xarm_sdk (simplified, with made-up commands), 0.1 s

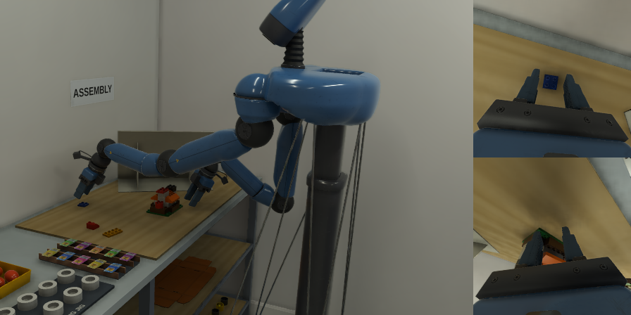R 422 -95 48, 43 15 -89, -74 63 -25, 37. L 814 72 63, 50 4 -87, 9 -100 0, 46. Base. Camera -324 1533 690, 32 -92 -25, -94 -34 6
right.set_servo_cartesian([421.5, -95.1, 48.4, -164.3, 22.2, -124.3])
right.set_gripper_position(338)
left.set_servo_cartesian([814.2, 71.6, 62.6, 179.9, -30.1, 5.4])
left.set_gripper_position(413)
base.move(0.0, 0.0, 0.0)

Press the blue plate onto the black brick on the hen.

right.set_servo_cartesian([421.6, -95.1, 47.9, -164.3, 22.2, -124.3])
left.set_servo_cartesian([814.2, 71.1, 53.3, 179.9, -30.1, 5.4])
